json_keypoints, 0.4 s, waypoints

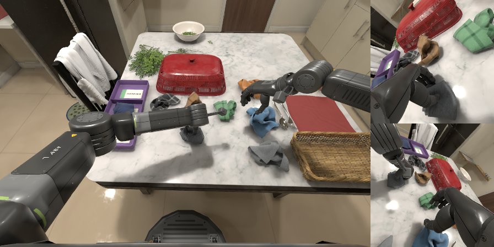R 502 -254 179, 0 1 -100, 77 64 1, 44, tips 15 18 124, 21 76 125, 4 77 125, -12 77 122, -27 79 109. L 511 -36 23, -8 -3 -100, -97 -24 8, 35, tips 15 -21 125, 21 -72 126, 4 -72 125, -12 -73 121, -28 -75 109. Base. Head 0 52. Camera 78 -2 643, 60 0 -80, 0 -100 0
{"right": {"points": [501.9, -254.6, 299.2, 477.7, -274.3, 179.0, 526.6, -233.5, 179.4], "thumb": [14.9, 17.8, 124.2], "index": [20.9, 76.3, 125.3], "middle": [3.9, 76.5, 125.3], "ring": [-12.4, 76.8, 121.7], "little": [-27.5, 78.8, 109.3]}, "left": {"points": [520.1, -32.7, 142.8, 483.8, -42.7, 25.6, 537.4, -29.3, 20.9], "thumb": [14.9, -21.5, 124.7], "index": [20.8, -71.8, 125.7], "middle": [3.8, -72.1, 125.5], "ring": [-12.3, -72.9, 121.4], "little": [-27.7, -74.8, 109.3]}, "base": [0.0, 0.0, 0.000], "head": [0.001, 0.906]}

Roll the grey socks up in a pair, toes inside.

{"right": {"points": [502.4, -254.2, 298.9, 477.9, -274.3, 178.8, 526.8, -233.6, 178.9], "thumb": [15.0, 17.5, 124.2], "index": [20.8, 74.6, 125.3], "middle": [3.9, 75.7, 125.2], "ring": [-12.3, 76.2, 121.7], "little": [-27.3, 78.1, 109.3]}, "left": {"points": [513.2, -34.1, 140.9, 485.2, -41.9, 22.7, 525.1, -32.0, 19.8], "thumb": [15.2, -32.4, 122.9], "index": [20.8, -64.8, 124.9], "middle": [3.9, -68.9, 124.7], "ring": [-12.3, -65.7, 121.5], "little": [-27.8, -67.5, 109.4]}, "base": [0.1, -0.2, 0.000], "head": [-0.001, 0.904]}
